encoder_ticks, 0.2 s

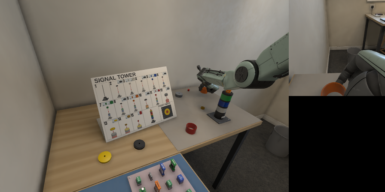R joints 22 32 43 -50 -51 126, 702 -381 47, 55 -21 -81, -36 -93 0, 29, tips 19 22 148, 20 89 150, 8 52 86, -13 48 76. Torso joints 738. Base. Camera 68 477 515, 77 -41 -50, -45 -89 4
2297,2414,2534,1479,1465,3483,29,19,22,148,20,89,150,8,52,86,-13,48,76,738,0,0,2048

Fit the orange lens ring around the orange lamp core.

2295,2367,2668,1526,1406,3405,14,20,33,147,21,78,149,8,52,82,-13,48,73,738,0,0,2048
